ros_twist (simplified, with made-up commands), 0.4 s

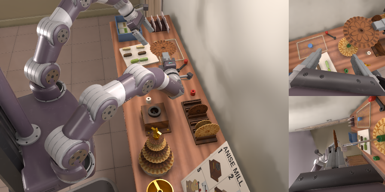R 598 182 222, 32 95 2, -1 2 -100, 4. L 591 358 226, 46 -36 -81, -69 -72 -8, 94. Base. Camera 96 -701 1035, 27 63 -73, 90 -43 -3

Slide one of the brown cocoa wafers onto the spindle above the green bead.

right_twist: {linear: {x: -0.001, y: 0.001, z: -0.002}, angular: {x: -0.04, y: -0.03, z: 0.01}}
right_gripper: {position: 0.007}
left_twist: {linear: {x: 0.000, y: 0.000, z: 0.000}, angular: {x: 0.00, y: 0.00, z: 0.00}}
left_gripper: {position: 0.094}
cmd_vel: {linear: {x: 0.000, y: 0.000}, angular: {z: 0.000}}
